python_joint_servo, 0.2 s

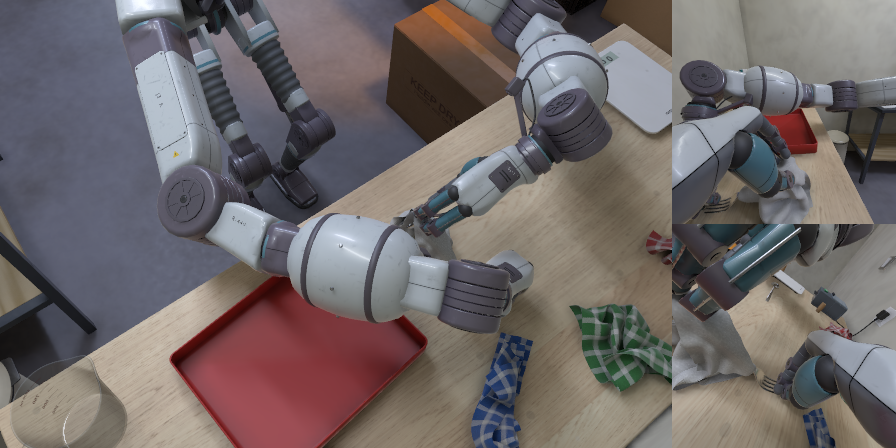R joints 113 21 -60 60 97 -84 -57, 905 -35 870, 1 0 -100, -4 100 0, 0, tips 16 56 151, 30 55 152, 4 65 155. L joints 105 29 -53 86 113 -75 -13, 745 -44 966, -42 -36 -83, -33 91 -23, 22, tips 21 -37 153, 30 -79 154, 6 -79 154. Torso joints 278. Base. Camera 1069 -467 1790, -41 29 -87, 58 82 0
right.servo_j([1.964, 0.365, -1.042, 1.043, 1.696, -1.471, -1.002])
right.gripper.move(0.000)
right.move_thumb(0.016, 0.056, 0.151)
right.move_index(0.030, 0.055, 0.152)
right.move_middle(0.004, 0.065, 0.155)
left.servo_j([1.837, 0.507, -0.931, 1.498, 1.964, -1.306, -0.225])
left.gripper.move(0.022)
left.move_thumb(0.021, -0.037, 0.153)
left.move_index(0.030, -0.079, 0.154)
left.move_middle(0.006, -0.079, 0.154)
torso.move(0.278)
base.move(0.000, 0.000, 0.000)

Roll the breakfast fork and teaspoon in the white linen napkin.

right.servo_j([1.958, 0.361, -1.046, 1.031, 1.693, -1.469, -1.013])
right.move_thumb(0.025, 0.085, 0.137)
right.move_index(0.028, 0.041, 0.145)
right.move_middle(0.006, 0.053, 0.149)
left.servo_j([1.834, 0.514, -0.937, 1.520, 1.939, -1.293, -0.228])
left.move_index(0.030, -0.078, 0.154)
left.move_middle(0.006, -0.080, 0.154)
